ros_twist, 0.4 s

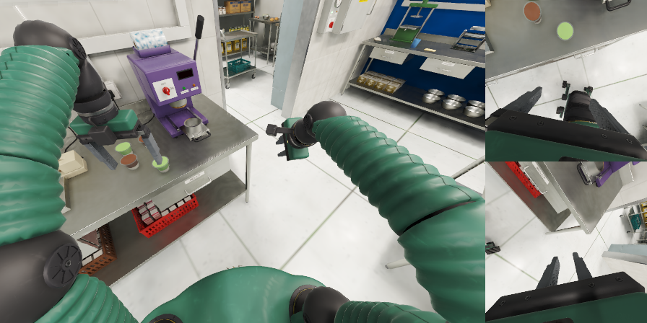R 497 -213 218, 57 0 -82, 82 0 57, 32. L 451 229 278, 0 0 -100, 0 -100 0, 110. Base. Head -9 48. Camera 110 -17 610, 66 -10 -74, -16 -99 0

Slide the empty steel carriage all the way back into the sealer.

right_twist: {linear: {x: 0.000, y: 0.000, z: 0.000}, angular: {x: 0.00, y: 0.00, z: 0.00}}
right_gripper: {position: 0.032}
left_twist: {linear: {x: 0.000, y: 0.000, z: 0.000}, angular: {x: 0.00, y: 0.00, z: 0.00}}
left_gripper: {position: 0.110}
cmd_vel: {linear: {x: 0.281, y: -0.065}, angular: {z: 0.583}}
head: {pan: 0.00, tilt: 0.00}
